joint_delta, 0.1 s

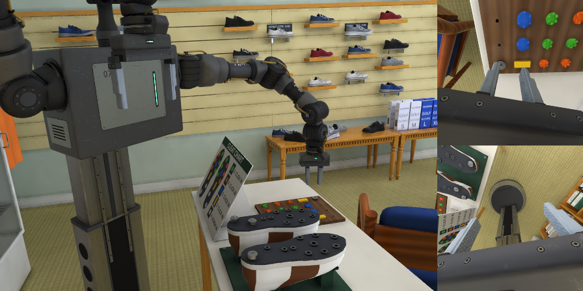R joints 161 14 -129 125 -36 47 -160, 365 -125 1356, 0 0 -100, 0 -100 0, 110. L joints 80 76 -121 81 -50 4 44, 363 647 909, 0 0 -100, -79 -61 0, 34. Torso joints 892. Base. Camera 908 -529 1442, -64 72 -28, 76 65 -5

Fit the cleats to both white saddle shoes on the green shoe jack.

R499500499499500500499500 L418469509390563561597500 B500500500
